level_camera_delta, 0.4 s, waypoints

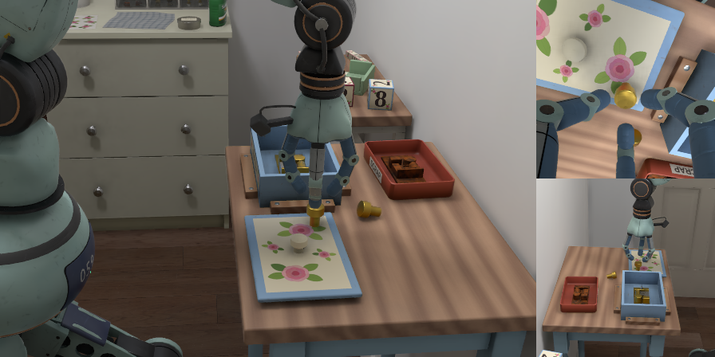R 80 468 852, 1 100 0, 12 0 99, 35, tips 0 -25 147, 22 12 146, -22 13 147. Base. Camera 541, 1 47 88, 100 -2 0

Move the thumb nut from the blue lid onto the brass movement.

R500526500500500500487t500507500i495498500m505497500 B500500500
